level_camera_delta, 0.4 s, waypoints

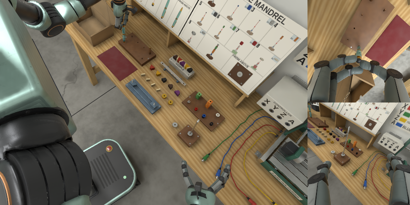R 208 734 115, 34 36 87, 90 -39 -19, 126, tips 0 -75 146, 12 74 147, -12 74 147. L -131 786 822, -2 100 3, -31 2 -95, 0, tips 0 11 131, 12 -12 132, -12 2 127. Base. Camera 927, 4 90 44, 100 -4 0

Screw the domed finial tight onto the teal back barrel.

R500500501500500500500 L504503505498604504500t500485490i500519488m500505497 B500500500
